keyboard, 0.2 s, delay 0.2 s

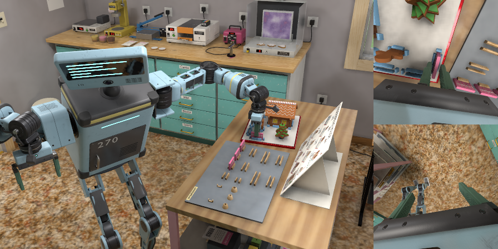R -524 751 1008, 0 100 0, -83 0 -56, 110. L 310 959 1613, 0 100 0, -34 0 -94, 20. Base. Camera 1012, -2 49 87, 100 4 0

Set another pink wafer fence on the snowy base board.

L> a12 r14 s19 e8 z15
